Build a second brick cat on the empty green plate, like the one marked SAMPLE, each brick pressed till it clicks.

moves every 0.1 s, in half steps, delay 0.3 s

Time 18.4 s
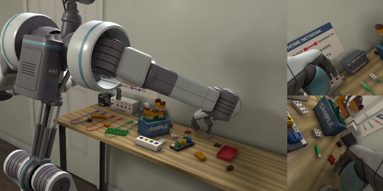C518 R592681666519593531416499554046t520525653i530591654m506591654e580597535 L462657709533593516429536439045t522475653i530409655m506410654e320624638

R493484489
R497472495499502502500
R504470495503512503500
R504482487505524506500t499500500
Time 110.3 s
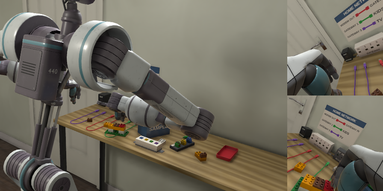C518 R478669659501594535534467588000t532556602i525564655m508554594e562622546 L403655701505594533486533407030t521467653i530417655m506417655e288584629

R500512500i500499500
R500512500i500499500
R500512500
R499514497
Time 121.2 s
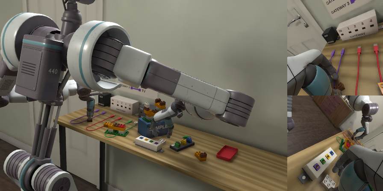C518 R532674630509598518406502535043t521526653i530590654m506590654e586591511 L426682699500600500504500400029t521467653i530418655m506417655e318630629

L500502500t500495500i500506500m500506500
Lt500495500i500506500m500506500
Lt500495500i500506500m499506500
Lt500499499i500502499m500501499
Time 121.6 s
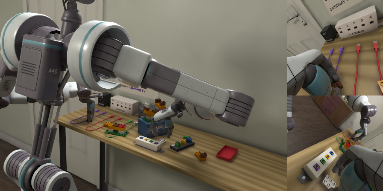C518 R532674630509598519406502535043t521526653i530590654m506590654e586591511 L426685699500600500504500400019t521462653i530423655m506422655e319631628

Lt501494498i500505498m500502498
Lt501488496i500507497m500503498
Lt502484495i500509497m500505498
hold
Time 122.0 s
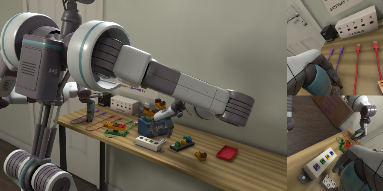C518 R532674630509598519406502535043t521526653i530590654m506590654e586591511 L426685699500600500504500400012t521460654i530427655m506427655e319631628

L500498500t501486496i499510497
L500484500
L502470501500502500500
L507470498500512500500
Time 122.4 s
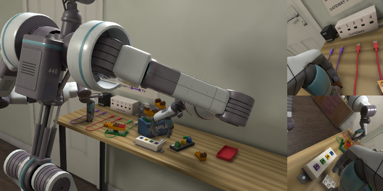C518 R532674630509598519406502535043t521526653i530590654m506590654e586591511 L426685699500600500504500400010t521458653i530428655m506427654e319631628

L510482495500522500500
L513492492500530500500
L518496491500534500500
L518496491500536500500
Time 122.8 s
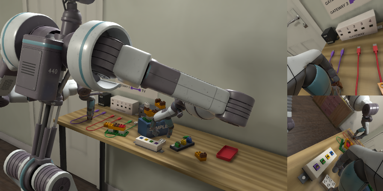C518 R532674630509598519406502535043t521526653i530590654m506590654e586591511 L426681699500600500501500400011t521458653i530428655m506427654e318629629

L518496491499536497500e478460518
L518496491499538497500
L517496493499538497500
L518496491498536499500
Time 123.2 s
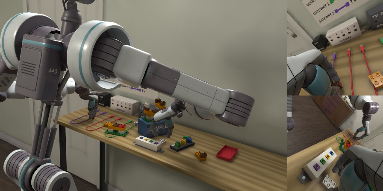C518 R532674630509598519406502535043t521526653i530590654m506590654e586591511 L429679697499600501478500403011t521458653i530428655m506427654e314624632

L518496491500536500500
L518496491501536498500
L517496493499536497500
L517496493498536499500
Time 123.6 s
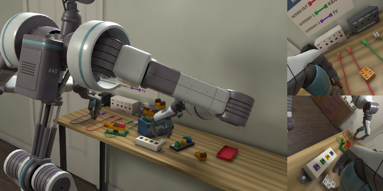C518 R532674630509598519406502535043t521526653i530590654m506590654e586591511 L433678696499600500453500412011t521458653i530428655m506427654e311616636

L517496493498536499500
L518496491498538499500
L518496491498538499500
L517496493499536497500
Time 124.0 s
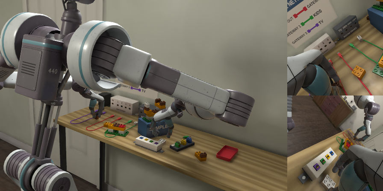C518 R532674630509598519406502535043t521526653i530590654m506590654e586591511 L437677694499600501431500427011t521458653i530428655m506427654e309610640

L517496493499536497500
L517496493500536500500
L517496493500536500500
L518496491498536499500
